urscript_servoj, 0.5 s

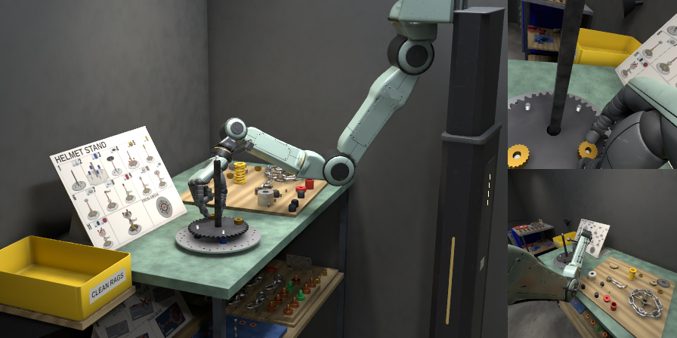R joints -36 27 91 31 -87 -13, 488 475 64, -29 19 -94, 47 88 3, 8, tips 18 37 147, 22 75 149, 8 53 78, -14 50 70. Torso joints 627. Camera -607 2163 763, 47 -84 -27, -87 -49 0
servoj([-0.6294, 0.4629, 1.5903, 0.5493, -1.5192, -0.2194])
rq_move(238)
set_thumb([0.018, 0.037, 0.147])
set_index([0.022, 0.075, 0.149])
set_middle([0.008, 0.053, 0.078])
set_ring([-0.014, 0.050, 0.070])
set_torso([0.627])

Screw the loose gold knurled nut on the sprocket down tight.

servoj([-0.8100, 0.2997, 1.8482, -0.0194, -1.3920, 0.5500])
rq_move(255)
set_thumb([0.024, 0.059, 0.140])
set_index([0.025, 0.053, 0.141])
set_middle([0.008, 0.054, 0.077])
set_ring([-0.014, 0.050, 0.068])
